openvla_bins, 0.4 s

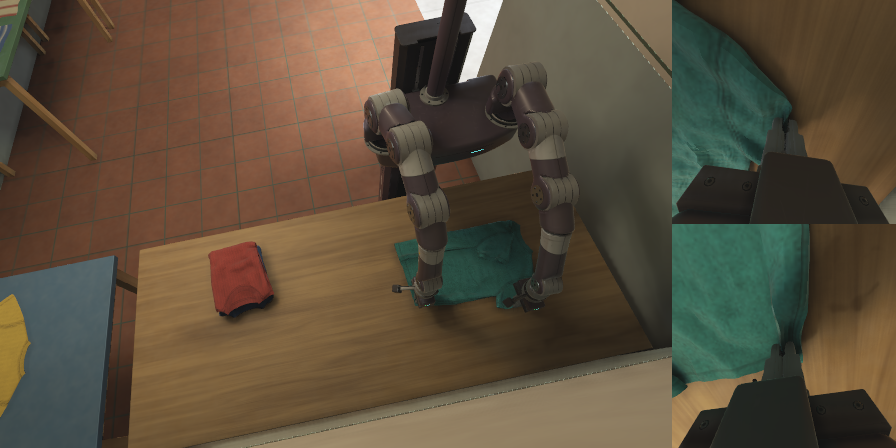R 290 260 1252, 8 43 90, 18 88 -44, 5. L 617 267 1221, 7 44 89, 19 87 -45, 7. Base. Camera 2073, -7 -43 -90

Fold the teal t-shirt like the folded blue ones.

128 129 126 128 128 128 0 128 128 128 128 128 128 20 128 128 128
